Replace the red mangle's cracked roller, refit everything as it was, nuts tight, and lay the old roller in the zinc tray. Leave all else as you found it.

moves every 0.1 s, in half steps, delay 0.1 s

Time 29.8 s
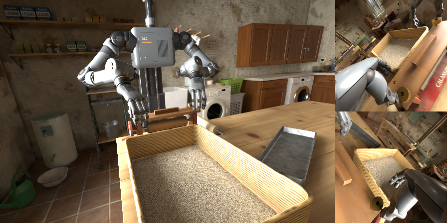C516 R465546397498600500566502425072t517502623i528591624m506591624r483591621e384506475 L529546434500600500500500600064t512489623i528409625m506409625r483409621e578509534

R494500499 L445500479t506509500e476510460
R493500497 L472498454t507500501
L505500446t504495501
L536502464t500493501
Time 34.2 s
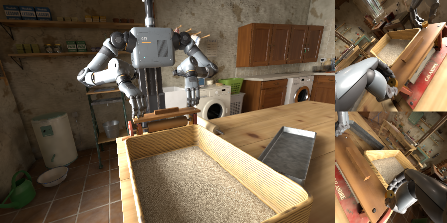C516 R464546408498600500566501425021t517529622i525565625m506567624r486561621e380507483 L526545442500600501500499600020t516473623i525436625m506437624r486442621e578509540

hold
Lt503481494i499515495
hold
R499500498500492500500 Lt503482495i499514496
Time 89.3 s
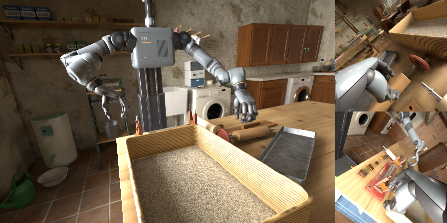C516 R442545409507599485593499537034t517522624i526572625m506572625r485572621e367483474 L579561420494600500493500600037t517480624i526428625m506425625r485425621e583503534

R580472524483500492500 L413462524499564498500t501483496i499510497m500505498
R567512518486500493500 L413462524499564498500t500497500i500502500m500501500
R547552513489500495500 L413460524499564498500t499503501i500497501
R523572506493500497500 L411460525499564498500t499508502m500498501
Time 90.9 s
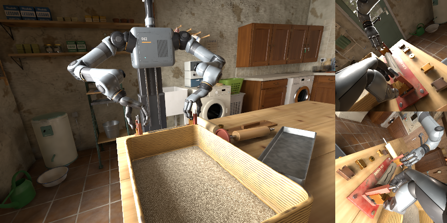C516 R462560414513595470593499536034t517522624i526572625m506572625r485572621e373495476 L528559436500600499594501535032t517478624i526429625m506429625r485428621e584498523

hold
hold
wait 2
R497510499 L498512501
R497524499 L498526501
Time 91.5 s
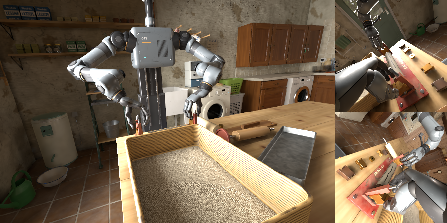C516 R462560414513595470593499536034t517522624i526572625m506572625r485572621e373495476 L528559435500600499594501535032t517478624i526429625m506429625r485428621e584498523

R500536500 L499538503
R500538500 L501538502
R500524500 L500526500
hold
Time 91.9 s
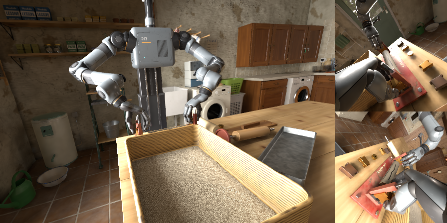C516 R462567414513595470593499536034t517522624i526572625m506572625r485572621e374497477 L528566436500600500594501535032t517478624i526429625m506429625r485428621e582500523

L500500500500502500500
hold
hold
Rt500504500i500495500m500496500r500497500 Lt500496500i500503500m500503500r500502500
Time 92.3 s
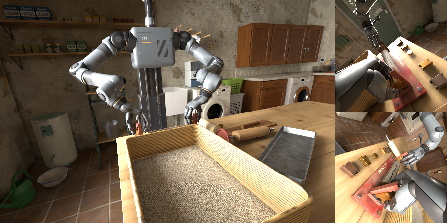C516 R462568414513595470593499536034t517522624i526572625m506572625r485572621e375498477 L528567436500600499594501534032t517478624i526429625m506429625r485428621e582501523

Rt500507500i499493500m500494500r500495500 Lt500494500i500505500m500505500r501508500
Ri499493500r500495500 Lt500494500i500505500m500505500r500505500
Rt500505500i499494500m500494500r500495500 Lt500495500i500505500m500505500r500505500
Rt500501500i500497500r500495500 Lt500496500i500505500m500505500r500504500
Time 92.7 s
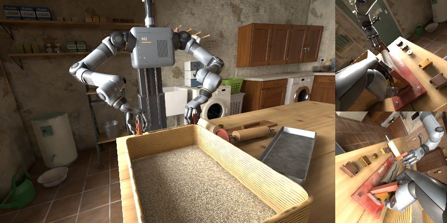C516 R462568414513595470593499536022t517527624i525566625m506566625r486567621e375498477 L528567436500600499594501534023t517473624i525433625m506433625r486434621e582501523

Rt501509498i499493498m500497499r501492500 Lt501491498i500505499m500502499r500505500
Rt502519494i499488496m500495497 Lt502481494i499509497m500504498
Rt503526490i499484494m500493496 Lt503474490i499513495m500506497
Rr500496498
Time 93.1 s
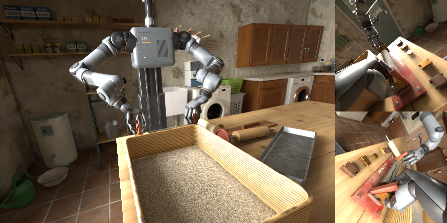C516 R462568414513595470593499536019t517529623i525564625m506565625r486560621e375498477 L528567436500600500594501534019t516470623i525435625m506434625r486438621e582501523

Rt503525491i499483494m500491497r500495498 Lt503475491i499515495m500509497r500503500
R498498501 L498498501
R498486501r500497499 L498486501r500503499
R498468501500502500500 L499470503t504475491i499515495m500509497r500504499
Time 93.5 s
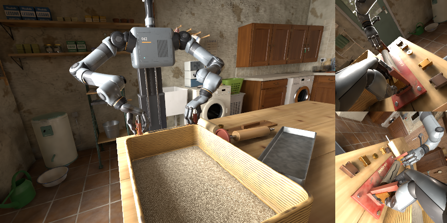C516 R462568414513595470593499536018t517530623i525564625m506565625r486559621e375498477 L528567436499600500594501534018t516470623i525435625m506434625r486439621e582501523

R498438501 L498440501
R498416501 L500412500
R498404501 L501400502
R498402501 L499402503
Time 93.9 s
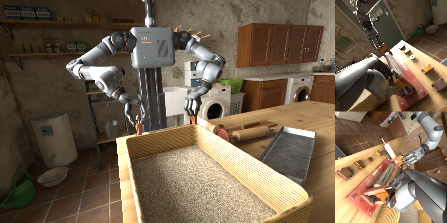C516 R462555414512595470593499536018t517530623i525564625m506565625r486557620e372493476 L528554436499600499594501534018t516470623i525435625m506434625r486441621e585497523

R498400501 L498404501
R495408503e480454492 L497410502
R477444523 L472436523
R451484542 L444468549
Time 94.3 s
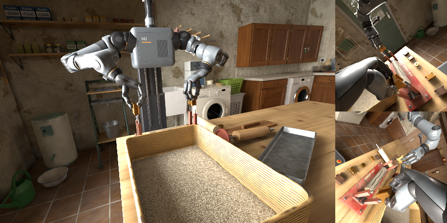C516 R461535414513595470593499536018t516530623i525564625m506565625r487557620e367484475 L527535436500600499594500534018t516470623i525435625m506434625r487443620e589491523

R437520553 L426500565
R436544556t504523492r500499500 L423522569
R439558552502498499500 L426544565
R443562547 L434560556
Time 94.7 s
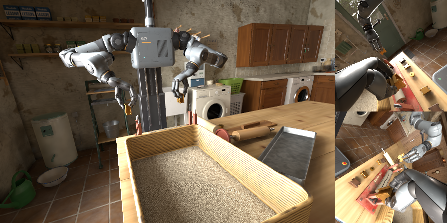C516 R448541425513595470593499536018t516530623i525564625m506565625r487556620e359477486 L512536450500600499594500534018t516470623i525435625m506434625r487443620e589493527

R451570542 L451578542
R459578536 L467592529
R470586527 L482602517
R481592515 L493604507
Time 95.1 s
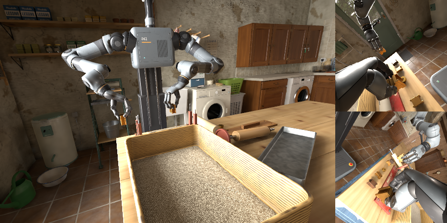C516 R438557434513595471593498536018t517530623i525564625m506565625r487556620e356477496 L503554458500600500594500534018t516470623i525435625m506434625r487443620e584501532

R493596507 L499606503
R499592503 L501602502
R503564501 L501572502
R501534502i499484495m500492497r500499500 L501538502
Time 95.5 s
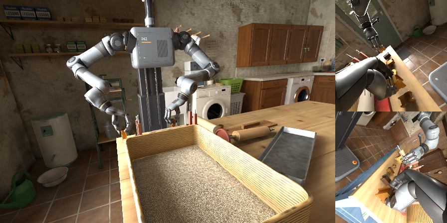C516 R436577435513595471593498536018t517530623i525564625m506565625r487556620e360487498 L502577458500600500594500534018t516470623i525435625m506434625r487443620e579508534

R499514503 L500514500
R498506501 L500504500
Rt503522493i499485495r500499500 L501500502
hold
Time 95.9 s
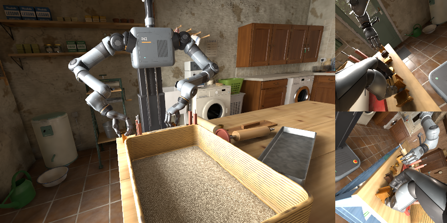C516 R436580435513595471593498536018t517529623i525564625m506565625r487555620e361491498 L502580458500600499594501534018t516470623i525435625m506434625r487443620e577509534

Rt503521493 L500498500
Ri499486495m500493497r500501500
Rt503520493 L500498500t505476491m500510496
Rt503520494
Rt504522493r500499500
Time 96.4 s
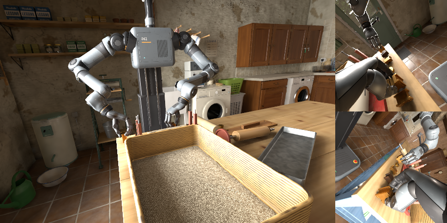C516 R436580435513595471593498536019t516529623i525564625m506564625r487555620e361491498 L502580458500600499594501534018t516470623i525435625m506434625r487443620e577509534

Rt504525492i499485495m500492497
R501502502t503519494i499488496m500494498 L500500500t503481494i499512496m500507497
R500500500t501506498i500496499m500498499r500501500 Lt501494498i500504499m500502499
Rt500499500i500501500m500501500 L501498502t500501500i500499500m500499500r500499500
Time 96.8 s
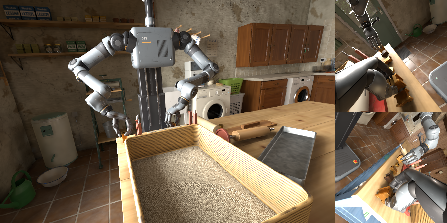C516 R436580435513595471593498536019t517529623i525564625m506564624r487554620e361491498 L502580458500600499594501534018t517470623i525435625m506435625r487443620e577509534

R500498500t500499500i500501500m500501500r500502500 L501496502t500501500i500499500m500499500r500498500
R500492500t500498500i500502500m500502500r500503500 L500490500500498500500t500501500i500498500m500498500r500497500
R500468500t500498500i500502500m500502500r500504500 L496458491500486500500t500502500i500498500m500498500r500497500
R493446497t500495500i501506500m500505500r499508500 L496428479500470500500t500506500i501495500m500495500r499493500
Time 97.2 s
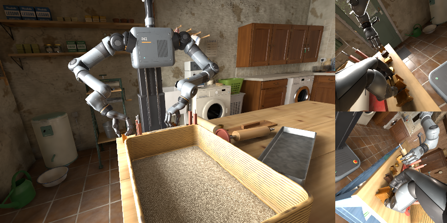C516 R436580435513595471593498536023t516527624i525566625m506566625r487556620e361490498 L503579458500600499594501534023t517472624i525433625m506433625r486442620e577509534

R461454480509498503500r499512501 L491432465500452500500t500512500i501490500m500490500r499488501
R429474461520498508500r499511501 L489454457502442499500t500515500i501485500m500485500r498483501
R412492446527500511500r499508501 L487474451502436499500t500515500i501485500m500486500r498479501
R406504444528500510500 L489488450500436500500i501491500
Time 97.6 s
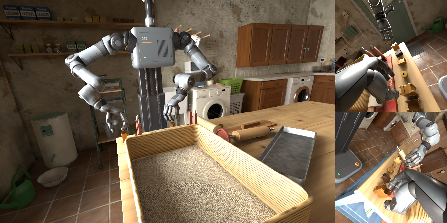C516 R428571431511597477593499537033t516522623i526571625m506571625r486568621e359484495 L501566452500600500579500562043t517483624i526423625m506423625r485429621e573513537

R412508450525500510500 L490496452499436498500
R424506457523500509500 L490500452501434497500
R448504472516500506500 L488500453501434497500
R474502486508500504500 L488502453499436498500
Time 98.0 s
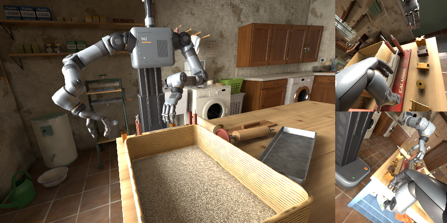C516 R410572421504600496593497537033t516522623i526572625m506571625r485572621e362485485 L498564441500600500541500591062t516492624i527415625m506414625r484414621e558522538

R489502495 L488502453499436498500e428516471
L488504456500436500500e456500448
L486506457500440500500e474490435
R502500499 L488510460499448498500e481486434
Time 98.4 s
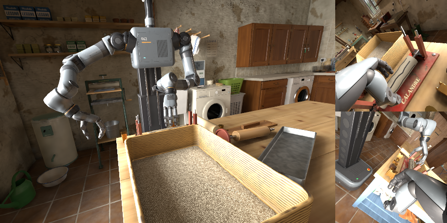C516 R406573420503600499593498537033t516522623i526572625m506571625r485572621e364486483 L496565431500600500495500600062t516493624i527415625m506414625r484414621e543525532

L492508474499464498500e488488453
L496502486500482500500e497492473
L499500496500494500500e500496488
L500500500500498500500e499498496
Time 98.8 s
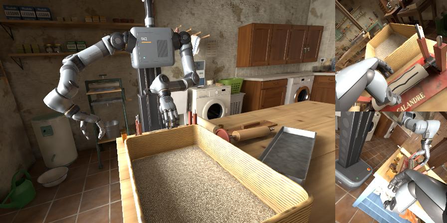C516 R406573419503600499593498537033t516522623i526572625m506571625r485572621e364486483 L494566425500600500467500595062t516493624i527415625m506414625r484414621e540523522

hold
hold
L500500500
hold
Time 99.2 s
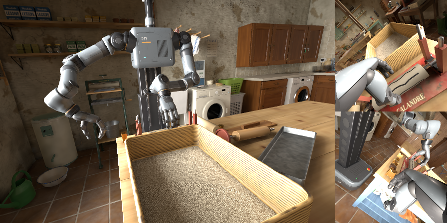C516 R406573420502600499593498537033t516522623i526572625m506571625r485572621e364486483 L494566425500600500466500594062t516493624i527415625m506414625r484414621e540523521

hold
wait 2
L503500501
hold
hold
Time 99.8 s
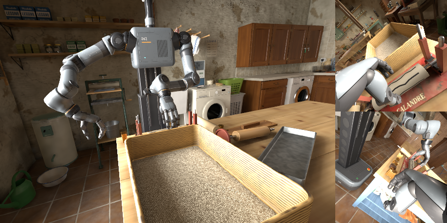C516 R406573420503600499593498537033t516522623i526572625m506571625r485572621e364486483 L494566425500600500466500594062t516493624i527415625m506414625r484414621e540523521

hold
L502516499
L503536498
L502550499
L500554500
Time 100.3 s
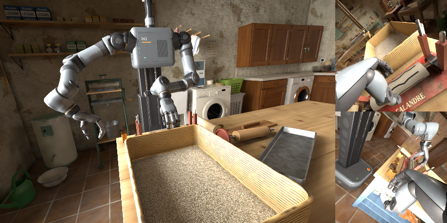C516 R406573420503600499593498537033t516522623i526572625m506571625r485572621e364486483 L495570425501600500467500594062t516493624i527415625m506414625r484414621e540523521

L498536501
hold
L500500500
hold
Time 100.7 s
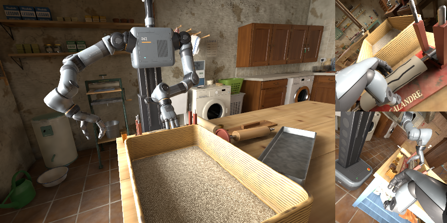C516 R406573420503600499593498537033t516522623i526572625m506571625r485572621e364486483 L495577425500600500467500594062t516493624i527415625m506414625r484414621e539523522

Lt500496500i500502500m500503500r500502500
Lt500490500i499508500m500508500r501508500
Lt500487500i499512500m500512500r501511500
Lt500489500i499512500m500512500r501512499
Lt500490500i499511500m500511500r501511499
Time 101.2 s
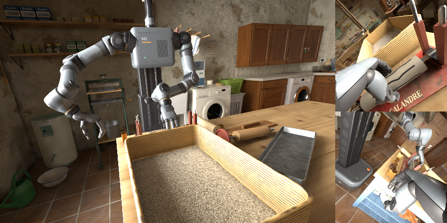C516 R406573420503600499593498537033t516522623i526572625m506571625r485572621e364486483 L495577425500600500467500594044t516483624i526423625m506423625r485422622e539523522

Lt501492499i500504499m500502499r500502499
Lt503471492i499513496m500505497r500503499
Lt505453482i498522493m500510495r500506499
Lt506451479i498526492m500513495
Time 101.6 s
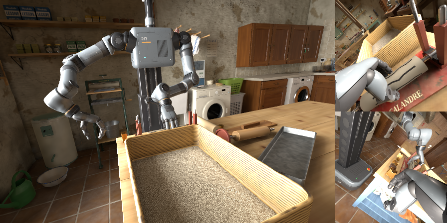C516 R406573420503600499593498537033t516522623i526572625m506571625r485572621e364486483 L495577425500600500467500594041t516483624i526425624m506424624r485425621e539523522

Lt506450478i498529491m500517495
L500496500i498530491
L500484500t506451478
L500468500
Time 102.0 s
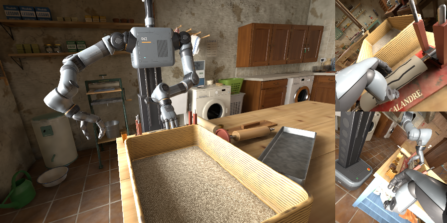C516 R406573420503600499593498537033t516522623i526572625m506571625r485572621e364486483 L495577425501600501467500594040t516481624i526425625m506424624r485424621e539523522

L500440500e516494492
L500418500e531486477
L500408500e535482470
L500408500e535478465
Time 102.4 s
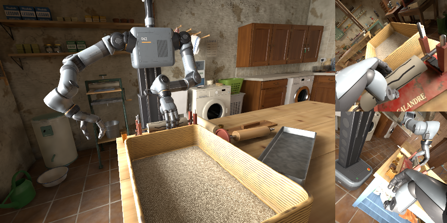C516 R406573420503600499593498537033t516522623i526572625m506571625r485572621e364486483 L495564425500600500466500594040t516481624i526425625m506424624r485424621e542522520

L500410500e522480469
L498410501e510484475
L500410500e506484472
L504412499e511480469
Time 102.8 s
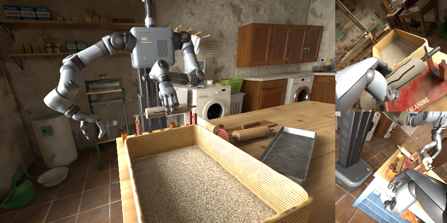C516 R406573419502600499593498537033t516522623i526572625m506571625r485572621e364486483 L495546425500600500466500594040t516481624i526425625m506425624r485424621e547518514

L529422493499498498500e519482478
L559438485496494498500e528486491
L584464478494492499500e538490506
L597488477494492499500e545492518
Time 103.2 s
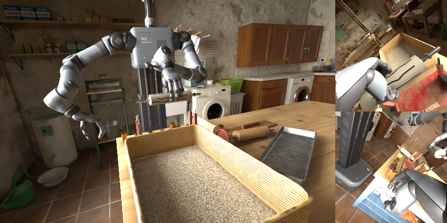C516 R406573419503600499593498537033t516522623i526572625m506571625r485572621e364486483 L503531422501600498464502593040t516481624i526425625m506425624r485424621e551515510

L602502476496490498500e546492523
L602506476495490496500
L601506475494490494500
L599506476493490497500
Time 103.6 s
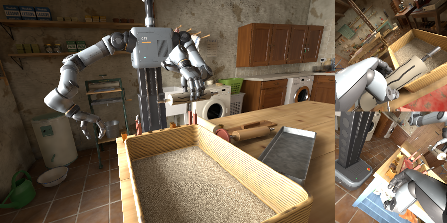C516 R406573419502600499593498537033t516522623i526572625m506571625r485572621e364486483 L525532417503600495458506590040t516481624i526425625m506425624r485424621e560513514

L600504477493490497500
L602506476495492496500
L601504475495492496500e534484511
L599504476493490497500e532482508
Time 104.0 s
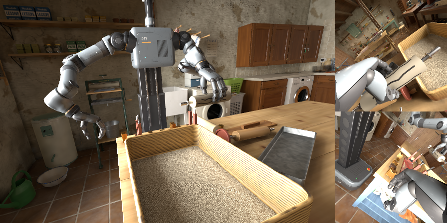C516 R406573420503600499593498537033t516522623i526572625m506571625r485572621e364486483 L546534411505600492452510587040t516481624i526425625m506425624r485424621e567511518

L599504476493490497500
L600504477495490496500
L600504477494490494500
L597504477494490494500
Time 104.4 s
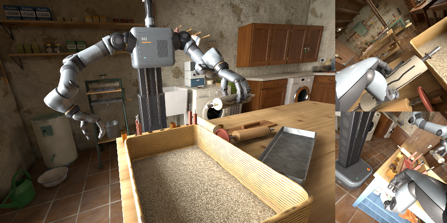C516 R406573419502600499593498537033t516522623i526572625m506571625r485572621e363486483 L568536405508599488446514583040t516481624i526425625m506425624r485424621e573507519

L599504476495490496500
L599504476495490496500e517478489
L599504476495490496500
L599504476494492494500
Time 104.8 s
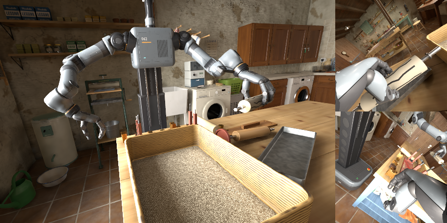C516 R406573419502600499593498537033t516522623i526572625m506571625r485572621e363486483 L590538399512598486441519578040t516481624i526425625m506425624r485424621e576504517

L599504476494492494500
L597504477494490494500
L596504475495490496500t508451478i498529491r500508498
L590504477495492496500
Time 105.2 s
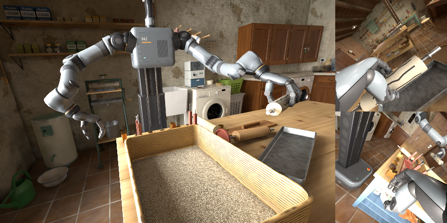C516 R406573419502600499593498537033t516522623i526572625m506571625r485572621e363486483 L611540394516597483436523573040t516481624i526425625m506425624r485424621e577499512

L555500485496494498500
L518496495
hold
hold
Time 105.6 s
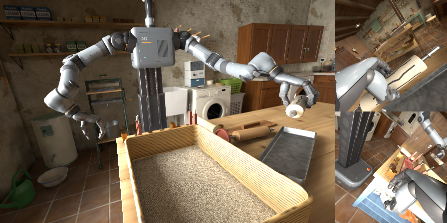C516 R406573419502600499593498537033t516522623i526572625m506571625r485572621e363486483 L622540391517597482434525571040t518482624i526425625m506425624r485425621e575495505

L497494502499500498500
hold
R500504500 L498500501
R498514501e501510497 L498510501e503510501
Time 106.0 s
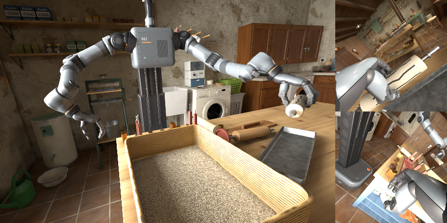C516 R406573419502600499593498537033t516522623i526572625m506571625r485572621e363486483 L622540391518597482434526571040t518482624i526425625m506425624r485425621e575496506

R499526503e499524498 L498524501e506526501
R499540503e499540498 L498536501e503540501
R498550501e503548498 L497546499t505450478r500506499e499544498
R500550500e503548498 L498548501e499542498
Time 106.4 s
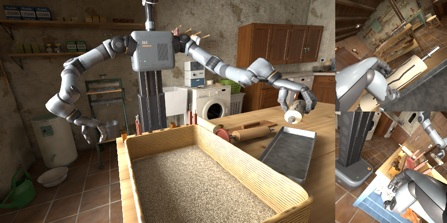C516 R406580420502600499593498537033t516522623i526572625m506571625r485572621e364491483 L621547391518597482434526571040t518482624i526425625m506425624r485425621e576501506

R500546500e503546498 L498542501e500542500
R499542503e500544500 L499536503e500542500
R498540504e500542500 L499534503e500540500
R499538503e500538500 L498532501e503538501
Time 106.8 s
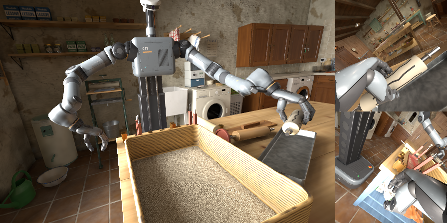C516 R406590420502600499593498537033t516522623i526572625m506571625r485572621e364501483 L621558391518597482434526571040t517482624i526425625m506425624r485425621e575510505

R500538500e499540498 L498534501e503540501
R500542500e500542500 L498538501e500542500
R498540501e500542500 L500536500e500540500
R498534501e497536499 L498528501e503538501
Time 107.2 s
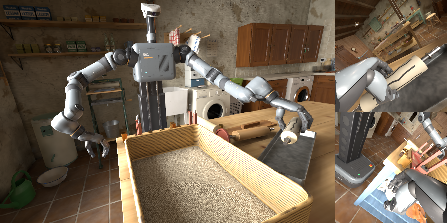C516 R406599419502600499593498537033t516522623i526572625m506571625r485572621e364510483 L621566391518597482434526571040t517482624i526425625m506425624r485425621e575519505

R498522501e496528501 L499516503e507534503
hold
hold
hold
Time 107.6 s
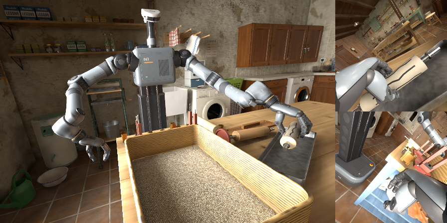C516 R406603419502600499593498537033t516522623i526572625m506571625r485572621e363516483 L622570391518597482434526571040t517482624i526425625m506425624r485425621e576525506

hold
hold
L495518496
L496538493502502499500
L495544496
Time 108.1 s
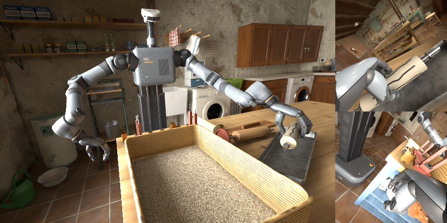C516 R406603419502600499593498537033t516522623i526572625m506571625r485572621e363515483 L621571391518597481434526571040t517482624i526425625m506425624r485425621e575525505

L497536499
L498530501
L498522501
L498512501
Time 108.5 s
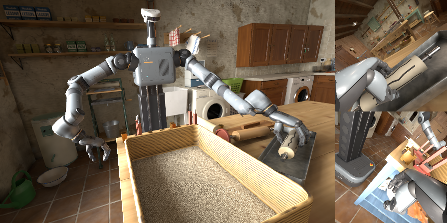C516 R406603419502600499593498537033t516522623i526572625m506571625r485572621e363515483 L621581390518597482435525571040t517482624i526425625m506425624r485425621e571526502

L498504501
hold
hold
hold
hold
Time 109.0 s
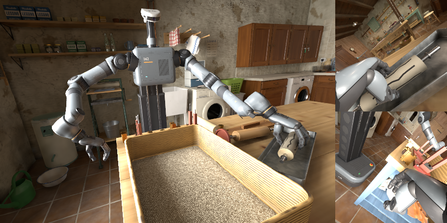C516 R406603420503600499593498537033t516522623i526572625m506571625r485572621e364515483 L621582390518597482435526571040t517481624i526425625m506425624r485425621e570526501

hold
L503506501t502472493i499515497m500508498r500503500
L503504501t500501500i500501500m500501500r500501500
Li500499500m500499500r500499500
L500502500t500501500i500498500m500498500r500498500
L500500500t500501500i500497500m500497500r500497500
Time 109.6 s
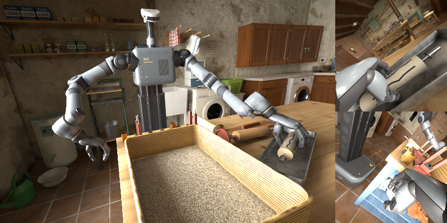C516 R406603420503600499593498537033t516522623i526572625m506571625r485572621e363515483 L621582390518597482435526571044t516484624i526424625m506424625r485424621e570526501

L500498500t500502500i500497500m500497500r500497500
L500496500t500509499i501492500m500492500r499492500
L500492500t501513499i501488500m500488500r499488500
L500472500t501509499i501492500m500491500r499491500
